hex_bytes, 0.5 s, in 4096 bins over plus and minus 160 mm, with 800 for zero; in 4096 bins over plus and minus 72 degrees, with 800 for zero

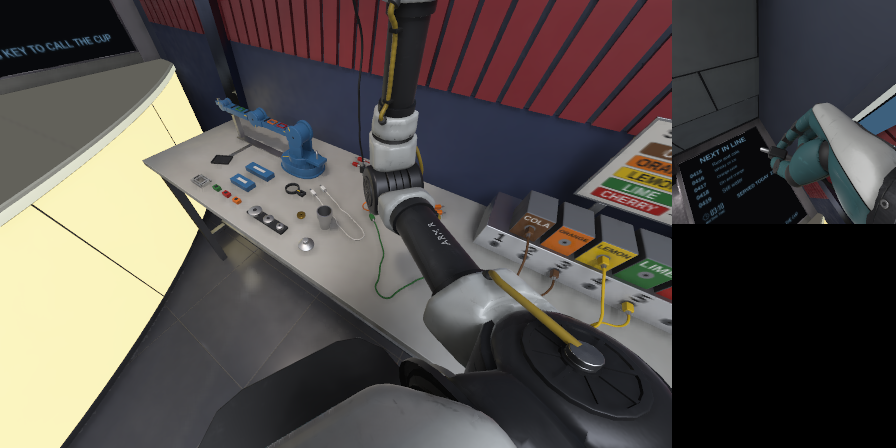R -14 -151 496, -93 -25 25, 36 -61 71, 4, tips 16 32 124, 16 57 125, 7 45 63, -10 43 55, -22 42 51. Base. Head -25 48. Camera 600, 1 76 64, 100 -1 0

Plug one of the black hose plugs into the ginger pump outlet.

8147BB84480E82182EFFF800800800800800800800800800800800800800800800800800800800800
